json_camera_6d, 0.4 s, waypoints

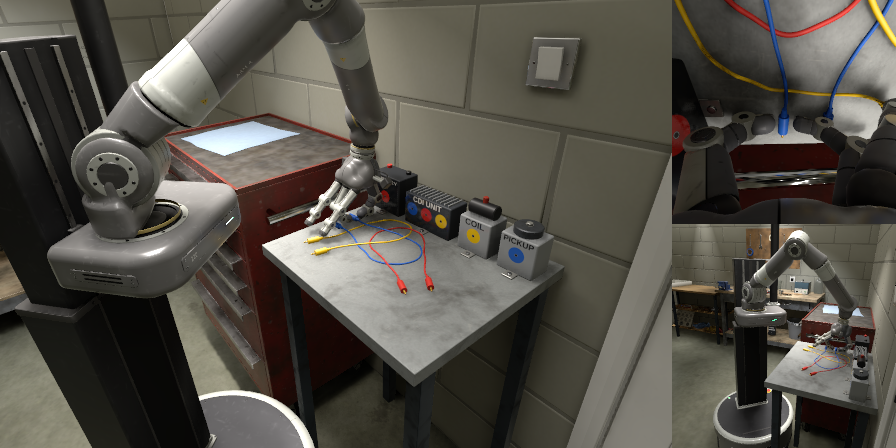R 49 -14 1076, -8 87 48, -78 24 -57, 21, tips 0 -23 157, 30 124 157, 0 22 160, -30 124 157. Base. Camera 1356, -5 -88 -47
{"arm": {"position": [0.049, -0.014, 1.076], "rotation": [0.615, 0.425, -0.664, -0.784, 0.241, -0.572], "gripper": 0.021, "thumb": [0.000, -0.023, 0.157], "index": [0.030, 0.124, 0.157], "middle": [0.000, 0.022, 0.160], "ring": [-0.030, 0.124, 0.157]}, "base": [0.000, 0.000, 0.000]}

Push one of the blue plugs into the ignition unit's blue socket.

{"arm": {"position": [0.048, -0.011, 1.077], "rotation": [0.615, 0.424, -0.665, -0.785, 0.243, -0.571], "gripper": 0.013, "thumb": [0.000, -0.019, 0.158], "index": [0.030, 0.125, 0.157], "middle": [0.000, 0.018, 0.160], "ring": [-0.030, 0.125, 0.157]}, "base": [0.000, 0.000, 0.000]}
